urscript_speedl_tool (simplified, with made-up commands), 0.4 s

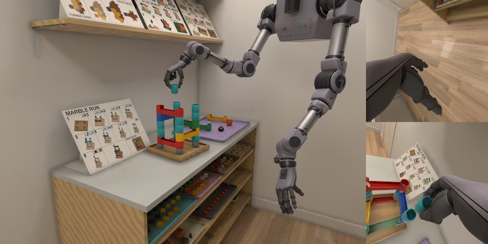R -46 145 1390, 0 100 0, -99 0 -15, 32, tips 14 24 124, 23 70 126, 5 71 125, -12 43 56, -28 40 50. L 444 562 925, 50 84 -21, 76 -31 58, 96, tips 15 12 123, 26 -105 124, 5 -106 125, -16 -106 122, -40 -102 103. Base. Camera 1224, 0 24 97, 100 0 0

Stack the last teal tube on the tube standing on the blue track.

right: speedl(in_tool([0.000, 0.000, 0.000, 0.00, 0.00, 0.00]), a=5)
right: rq_move(209)
right: set_thumb([0.000, 0.000, 0.000])
right: set_index([0.000, 0.000, 0.000])
right: set_middle([0.000, 0.000, 0.000])
right: set_ring([0.000, 0.000, 0.000])
right: set_little([0.000, 0.000, 0.000])
left: speedl(in_tool([0.000, 0.000, 0.000, 0.00, 0.00, 0.00]), a=5)
left: rq_move(0)
left: set_thumb([0.000, 0.000, 0.000])
left: set_index([0.000, 0.000, 0.000])
left: set_middle([0.000, 0.000, 0.000])
left: set_ring([0.000, 0.000, 0.000])
left: set_little([0.000, 0.000, 0.000])
set_base([-0.004, -0.001, -0.006])
